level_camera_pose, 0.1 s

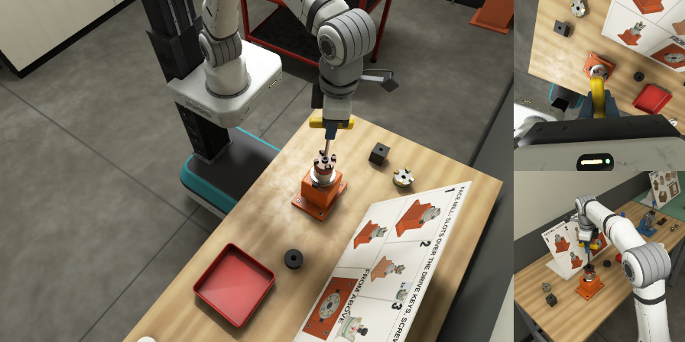R 111 568 459, -1 100 1, -11 1 -99, 17. Base. Camera 864, -7 84 54, 100 8 0
R528642365499600501489501401017 B500500500

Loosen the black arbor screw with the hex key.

R528645365500600501489501401000
